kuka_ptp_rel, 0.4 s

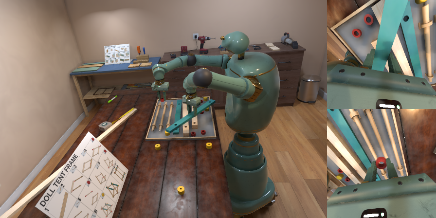R joints 107 4 -99 53 -112 109 -67, 584 -39 154, -1 -1 -100, 98 -17 -1, 27. L joints 129 29 -123 123 -94 73 112, 377 118 111, 0 0 -100, 77 -64 0, 37. Torso joints 339. Base. Camera 351 1331 825, 15 -87 -48, -99 -10 -12

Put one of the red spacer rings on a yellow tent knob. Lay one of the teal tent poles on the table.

R: PTP_REL {A1 0.04, A2 0.03, A3 0.00, A4 0.00, A5 0.02, A6 0.02, A7 -0.05}
R: GRIP(1.2)
L: PTP_REL {A1 1.58, A2 1.84, A3 -1.50, A4 2.67, A5 -0.08, A6 -0.38, A7 12.39}
L: GRIP(26.7)
